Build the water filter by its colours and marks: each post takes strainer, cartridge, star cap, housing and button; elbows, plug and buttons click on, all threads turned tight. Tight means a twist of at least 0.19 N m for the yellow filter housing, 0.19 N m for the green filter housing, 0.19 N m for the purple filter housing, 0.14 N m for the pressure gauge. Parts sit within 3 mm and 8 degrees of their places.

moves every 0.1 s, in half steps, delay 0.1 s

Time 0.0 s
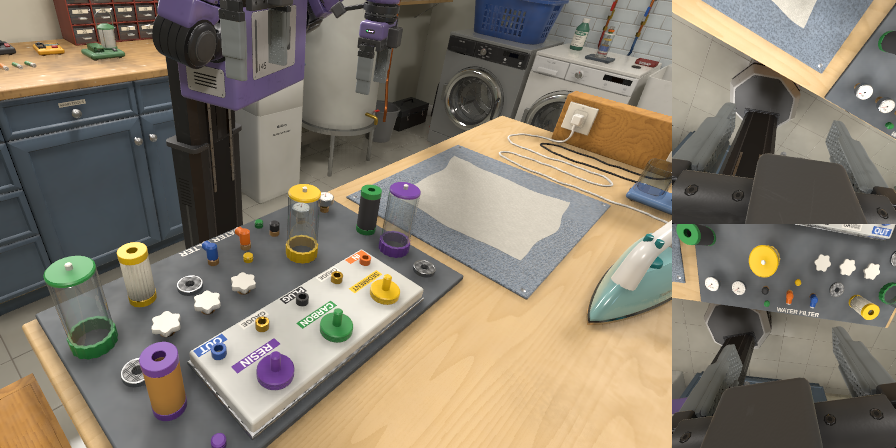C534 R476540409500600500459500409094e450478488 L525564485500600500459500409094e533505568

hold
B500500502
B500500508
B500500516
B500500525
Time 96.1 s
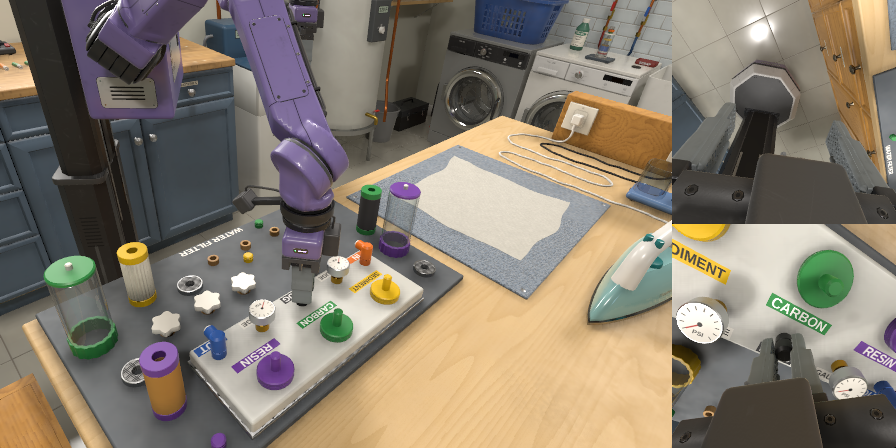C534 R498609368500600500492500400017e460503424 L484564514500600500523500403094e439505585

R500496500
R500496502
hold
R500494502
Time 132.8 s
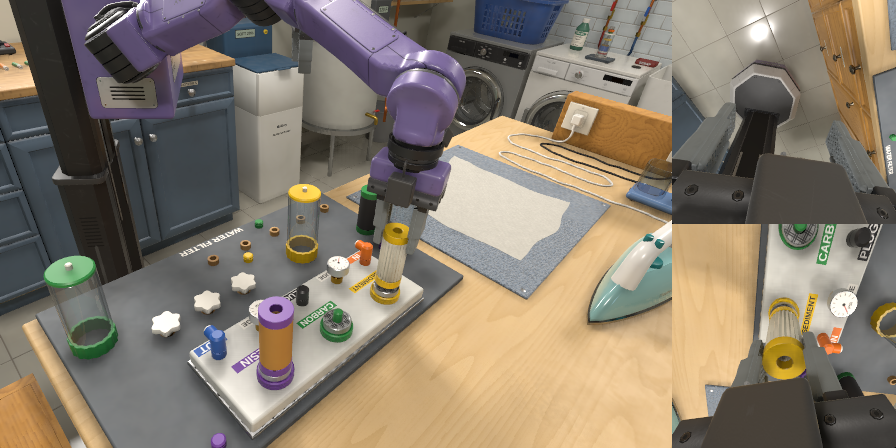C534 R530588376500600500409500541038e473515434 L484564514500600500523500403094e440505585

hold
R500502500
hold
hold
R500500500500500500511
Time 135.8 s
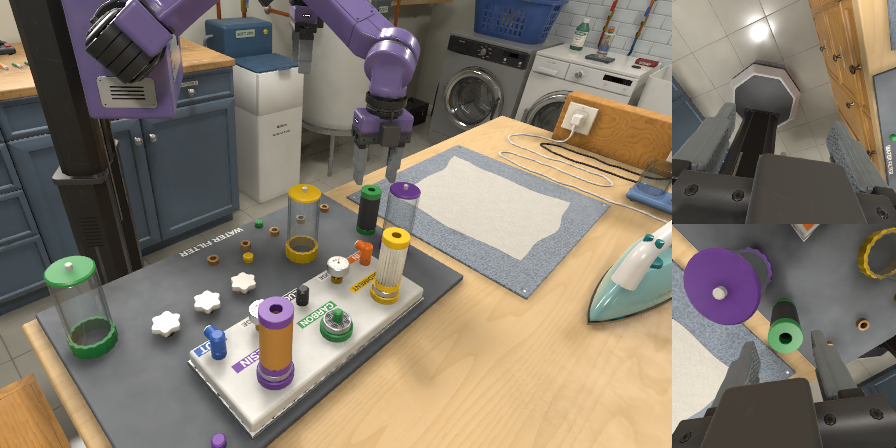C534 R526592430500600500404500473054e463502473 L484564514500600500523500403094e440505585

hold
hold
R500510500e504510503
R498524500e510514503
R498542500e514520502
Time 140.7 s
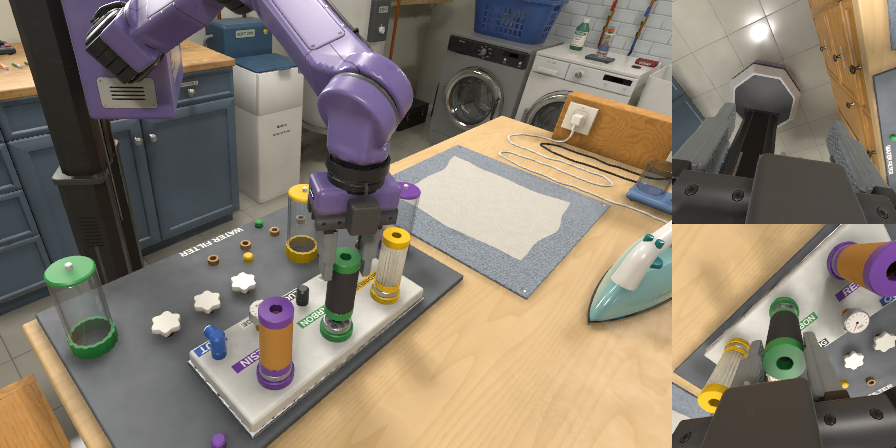C534 R511586355500600500404500473039e465510423 L484564514500600500523500403094e439505585

R498516500
hold
hold
hold
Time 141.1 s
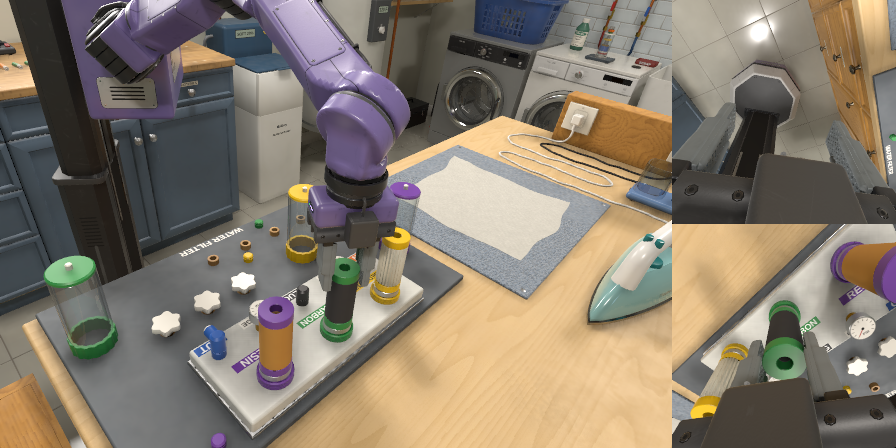C534 R511590355500600500404500473039e466511422 L484564514500600500523500403094e439505585

hold
R500502500500500500510
hold
hold
hold
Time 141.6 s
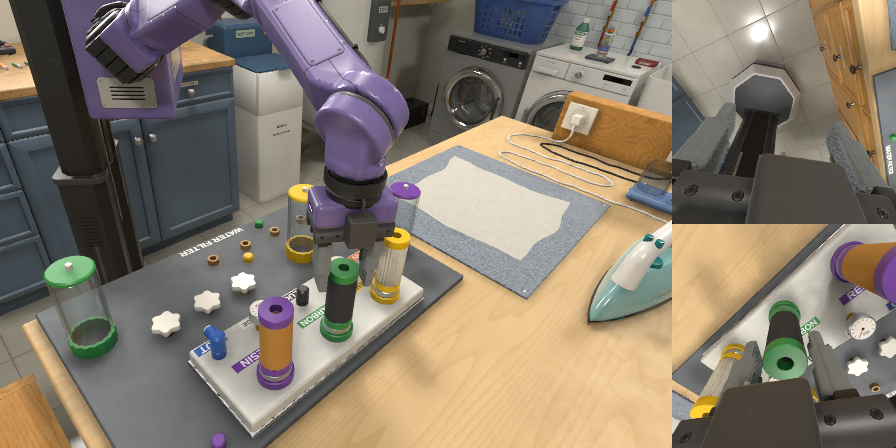C534 R511590355500600500404500473049e466511422 L484564514500600500523500403094e439505585

R500490502
R500472502
R496454502
R488440504
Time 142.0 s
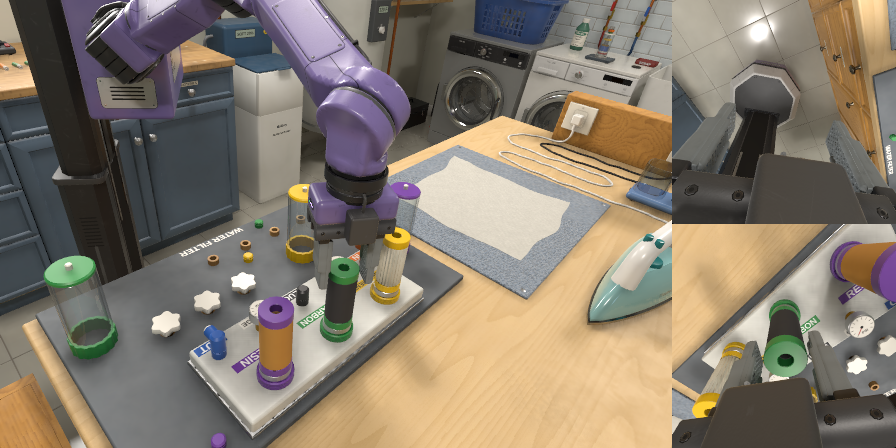C534 R511588355500600500404500473049e466511423 L484564514500600500523500403094e439505585

R463444509
R426464520e477444541
R391494528
R363520536500500502500
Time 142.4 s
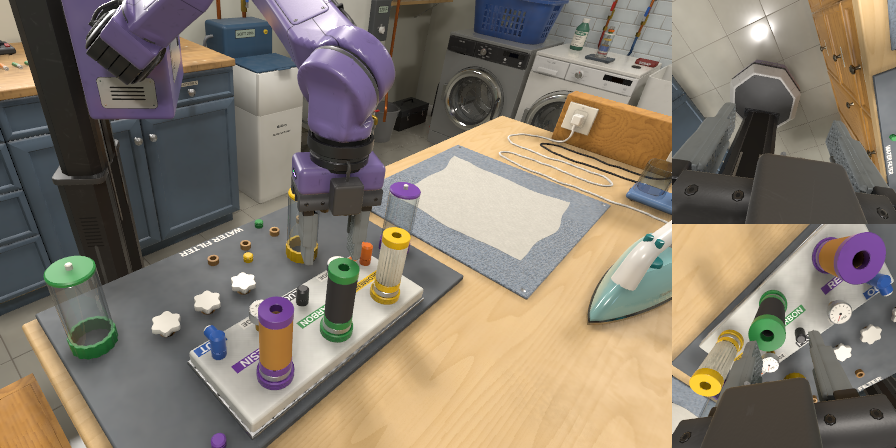C534 R504580357501600500404501473049e462504426 L484564514500600500523500403094e439505585

R352538539
R348552540e469456538
R355570537e476470521
R369592535e486486500
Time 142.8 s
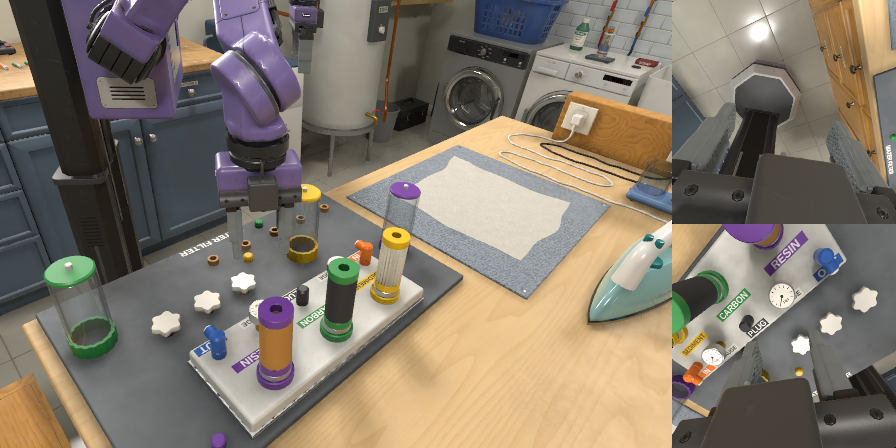C534 R480586363501600500404500473049e457494434 L484564514500600500523500403094e439505585

R397604527e495502480
R428606519e504516465
R459592511e509524463
R479570507e510522468
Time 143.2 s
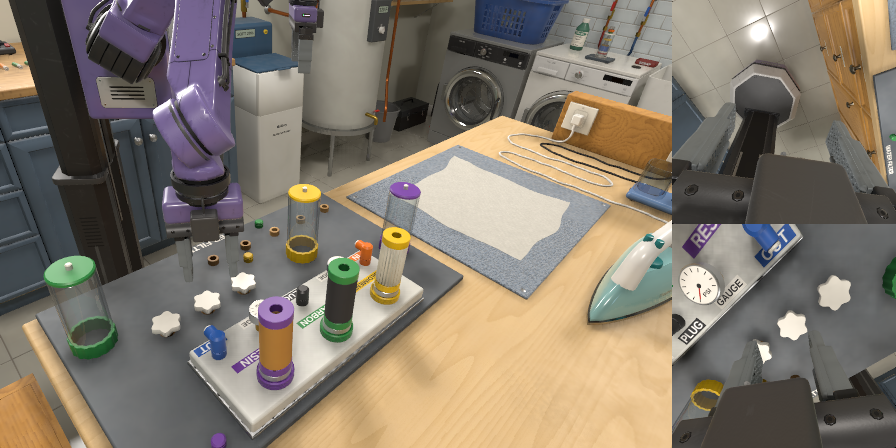C534 R464603368500600500404500473049e455493432 L484564514500600500523500403094e440505585

R490544503e507516479
R496522502500500500500e504510487
hold
hold
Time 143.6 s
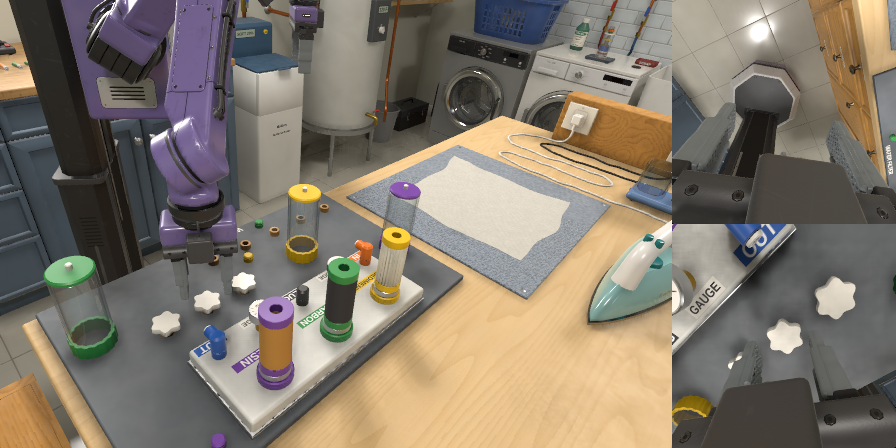C534 R462610368500600500404500473049e457496428 L484564514500600500523500403094e439505585

hold
R500506500
R498514498
R498524500
R498530500
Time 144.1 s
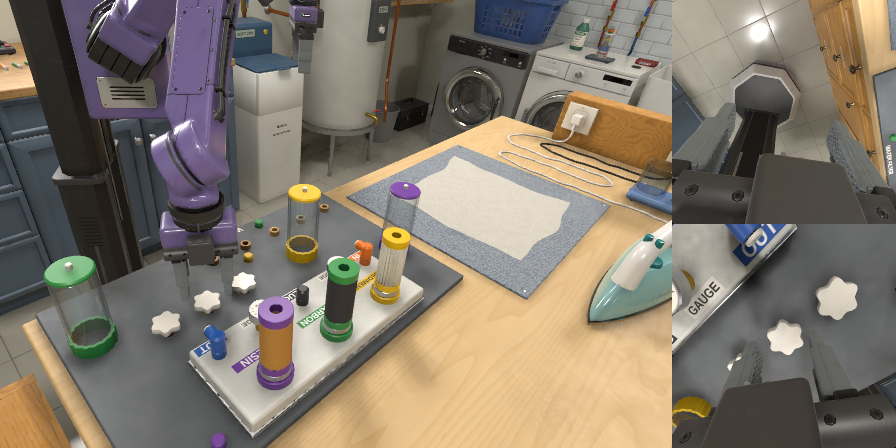C534 R462611368500600500404500473049e457497427 L484564514500600500523500403094e439505585

R500528500
R500522500
hold
R498504500500500500486
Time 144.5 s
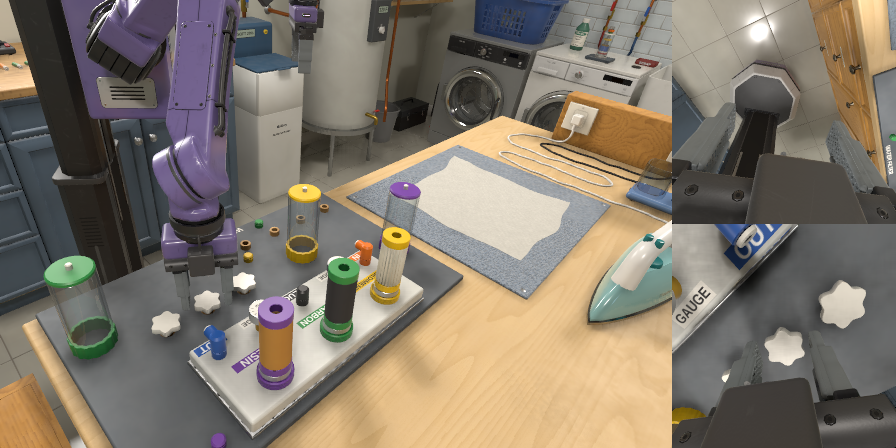C534 R462616368500600500404500473049e457499425 L484564514500600500523500403094e439505585

hold
hold
R500500500
R500500500500500500494
hold
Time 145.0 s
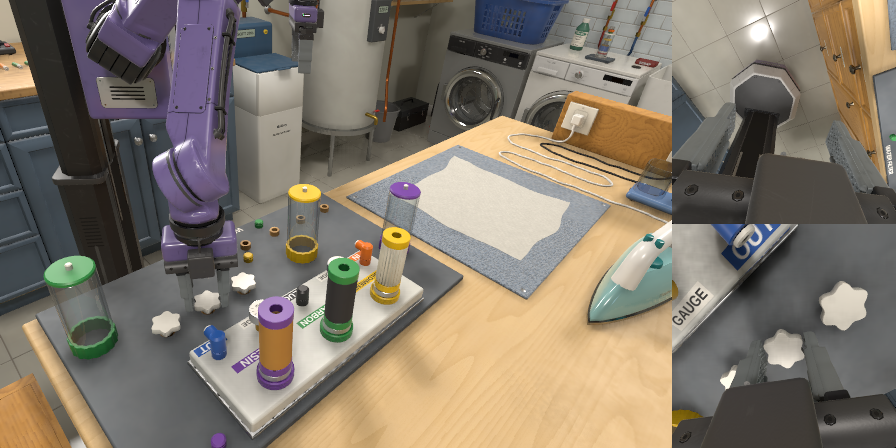C534 R462616368500600500404500473040e457499424 L484564514500600500523500403094e440505585

hold
R500488500
R500472500
R502446498
R507422495
R518398482
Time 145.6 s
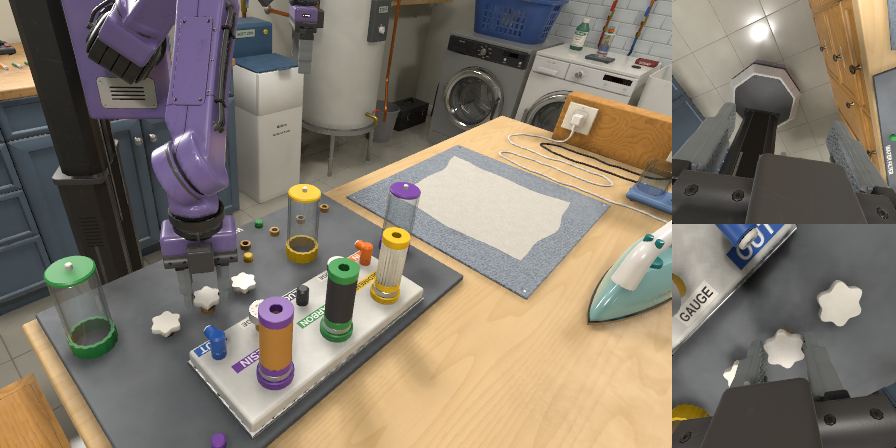C534 R462613368500600500404500473040e457498426 L484564514500600500523500403094e440505585

R532384466e490478534
R549382445500498500500e496490515
R564392431
R576406418
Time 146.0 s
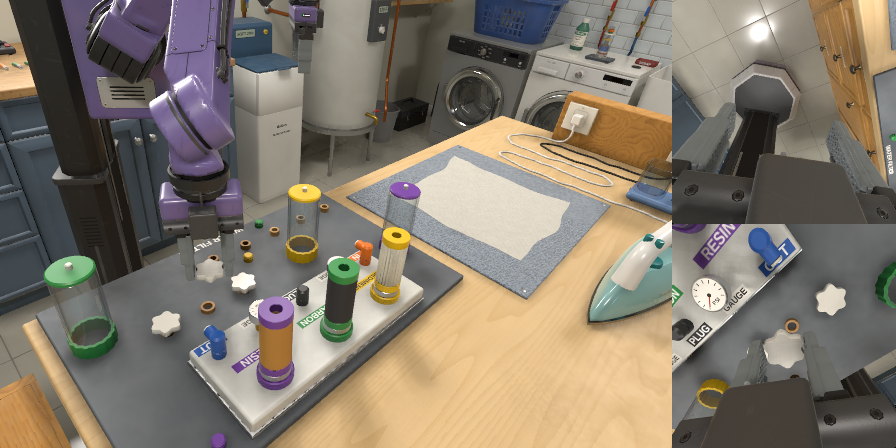C534 R467595363500600500404500473040e455493432 L484564514500600500523500403094e440505585

R583418409
R585430406
R583440409
R572458420
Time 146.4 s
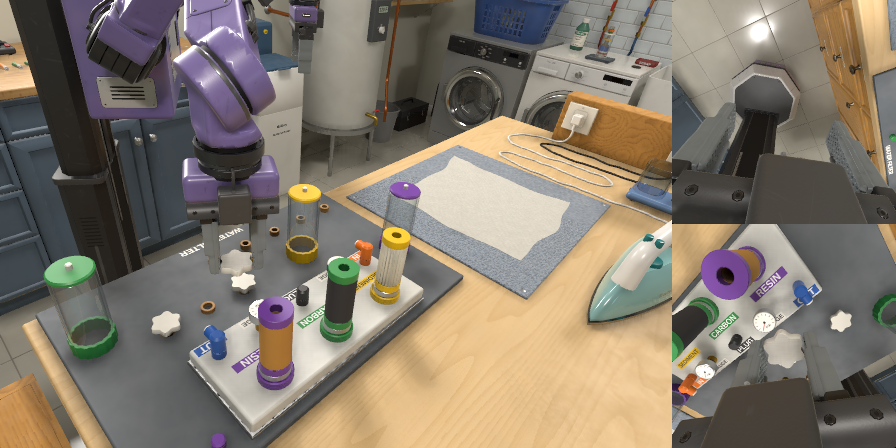C534 R480580349500600501404500472040e455497424 L484564514500600500523500403094e440505585

R560476434
R543498454
R525510473
R513512488
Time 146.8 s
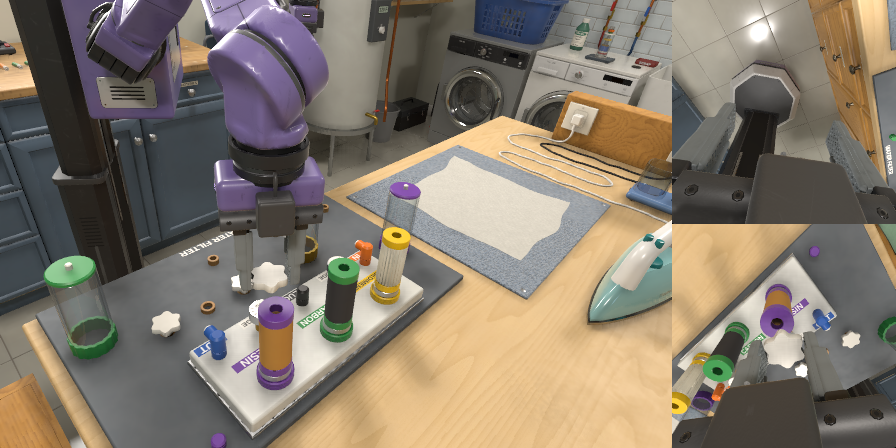C534 R490575337500600500404500472040e455506412 L484564514500600500523500403094e440505585

hold
hold
hold
hold
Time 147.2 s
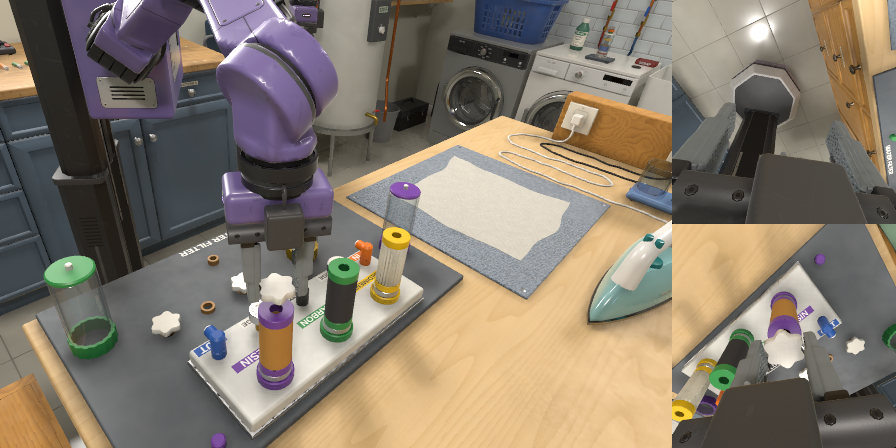C534 R492577336500600500404500472040e455509410 L484564514500600500523500403094e440505585

R500508500
R500516500500502500500
R498526500
R498530502
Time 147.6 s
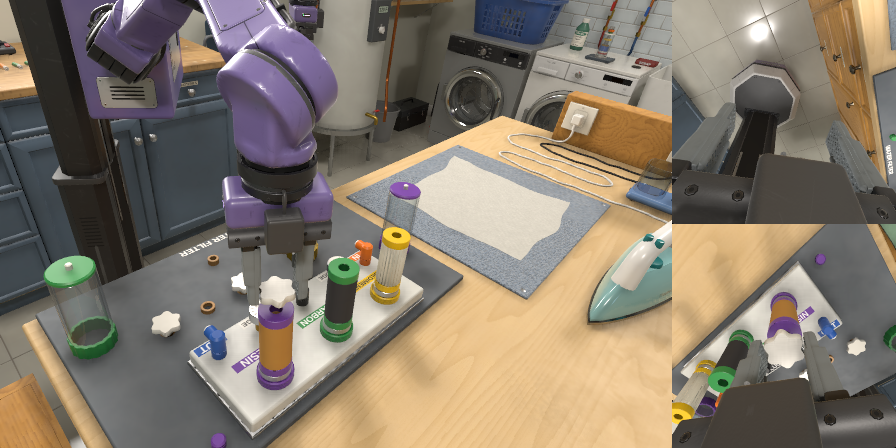C534 R492578336500600500404500472040e455509410 L484564514500600500523500403094e440505585

R500528500
R500522500
hold
hold
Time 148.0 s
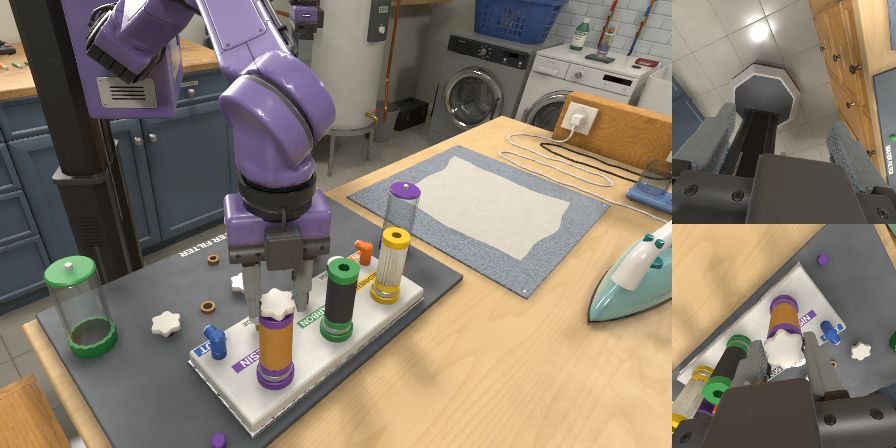C534 R492583336500600500404500473040e456510410 L484564514500600500523500403094e440505585

hold
hold
R500500502500500500511
hold
hold
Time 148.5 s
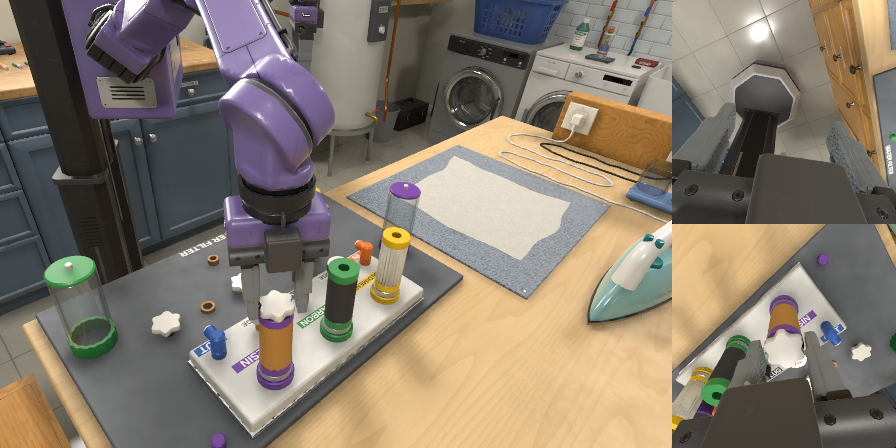C534 R492583336500600500404500473051e456510410 L484564514500600500523500403094e440505585

R500500500
R498492500
R498478500
R489466505e498484512
R470460516
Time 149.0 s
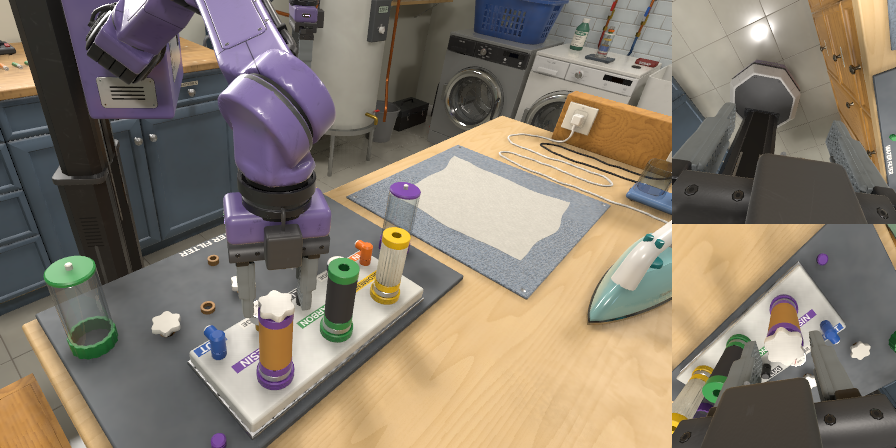C534 R492581336500600500404500473051e456510410 L484564514500600500523500403094e440505585

R439470530
R407488546
R383508559
R371526565
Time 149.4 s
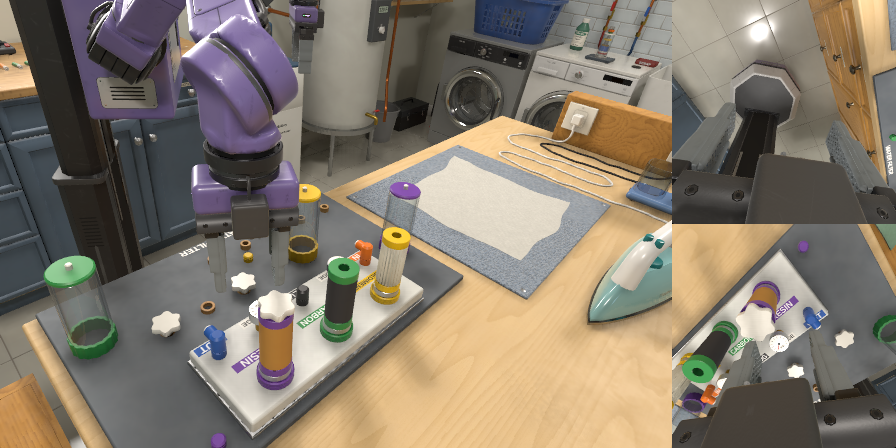C534 R482577341501600500404500473051e454502416 L484564514500600500523500403094e439505585

R371546565e483454553
R377568562
R394590554
R417608543
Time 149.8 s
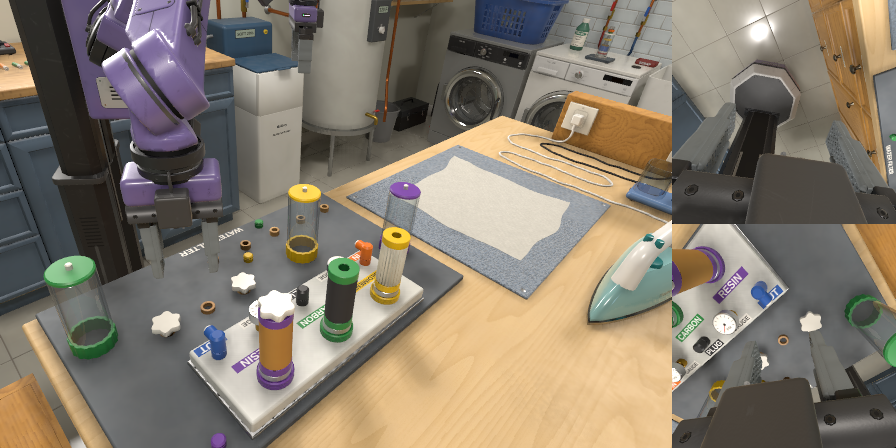C534 R461585351501600500404501473051e451493425 L484564514500600500523500403094e439505585

R441614530
R464608517
R481590508
R493564505
